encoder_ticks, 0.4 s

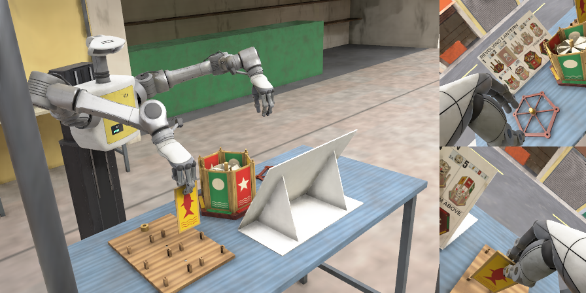R joints 112 76 -121 96 77 -49 72, 741 -450 202, 0 0 -100, 93 -38 0, 0, tips 17 40 134, 25 56 136, 7 55 136, -12 44 64. L joints 87 62 -65 99 87 -64 24, 725 178 251, 0 0 -100, -82 57 0, 40, tips 14 -23 134, 26 -78 135, 7 -79 135, -11 -43 71. Torso joints 590. Base. Camera 1340 -1319 728, -45 82 -36, 89 46 -7
3321,2909,669,3139,2925,1491,2864,0,17,40,134,25,56,136,7,55,136,-12,44,64,3032,2753,1309,3177,3032,1318,2326,40,14,-23,134,26,-78,135,7,-79,135,-11,-43,71,590,0,0,2048

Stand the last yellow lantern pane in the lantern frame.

3407,2929,705,3164,3035,1458,2700,0,17,55,129,23,48,133,6,48,132,-12,44,64,3033,2753,1310,3176,3033,1318,2326,40,14,-22,134,26,-79,135,7,-79,135,-11,-43,71,589,0,0,2048
